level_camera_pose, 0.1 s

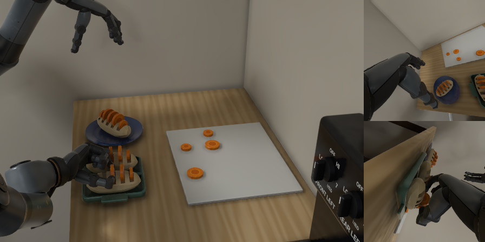R -155 679 948, 93 33 14, -12 -8 99, 27, tips 17 16 108, 27 75 109, 6 44 68, -13 41 60. L -213 450 1177, 0 100 0, -83 0 -56, 96, tips 17 13 122, 29 -106 123, 6 -107 125, -18 -107 121. Base. Camera 1637, 0 50 87, 100 0 0
R461670487593533514488492599027t500500500i500500500m500500500r500500500 L447612544500600500417500444096t500500500i500500500m500500500r500500500 B500500500

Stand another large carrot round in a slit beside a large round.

Rm500500506r500499504
